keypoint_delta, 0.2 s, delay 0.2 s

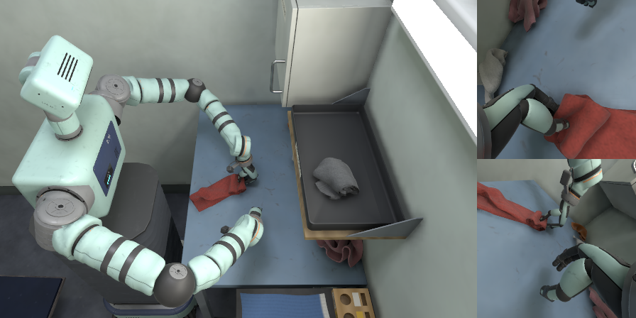R 30 1009 534, 3 100 8, 31 -9 95, 40, tips 12 13 104, 17 66 105, 4 66 105. L -7 1053 745, -43 90 9, -88 -44 18, 3, tips 13 -25 105, 18 -42 105, 3 -41 106. Base. Camera 1072, -2 77 63, 100 2 0

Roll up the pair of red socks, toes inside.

R500500500499501496502500504t500500500i500500500 L497491501520511493514504495t505460478i497525485m502514491
